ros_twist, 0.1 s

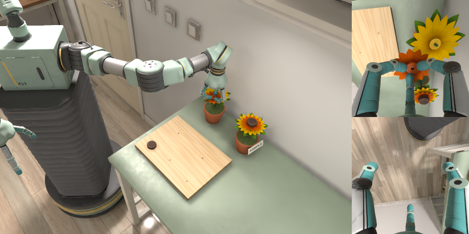R 450 43 302, 0 0 -100, 0 100 0, 142, tips 0 -82 147, 71 41 147, -71 41 147. L 135 759 216, 0 0 -100, -91 42 0, 20, tips 0 23 133, 13 -8 133, -13 -8 132. Base. Camera 986 568 1066, -66 2 -75, 3 100 0

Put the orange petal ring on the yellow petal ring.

right_twist: {linear: {x: 0.000, y: 0.000, z: 0.000}, angular: {x: 0.00, y: 0.00, z: 0.00}}
right_gripper: {position: 0.142}
right_thumb: {thumb_x: 0.000, thumb_y: 0.000, thumb_z: 0.000}
right_index: {index_x: 0.000, index_y: 0.000, index_z: 0.000}
right_middle: {middle_x: 0.000, middle_y: 0.000, middle_z: 0.000}
left_twist: {linear: {x: -0.077, y: 0.026, z: -0.016}, angular: {x: 0.00, y: 0.00, z: 0.00}}
left_gripper: {position: 0.005}
left_thumb: {thumb_x: 0.000, thumb_y: 0.000, thumb_z: 0.000}
left_index: {index_x: 0.000, index_y: 0.000, index_z: 0.000}
left_middle: {middle_x: 0.000, middle_y: 0.000, middle_z: 0.000}
cmd_vel: {linear: {x: 0.000, y: 0.000}, angular: {z: 0.00}}
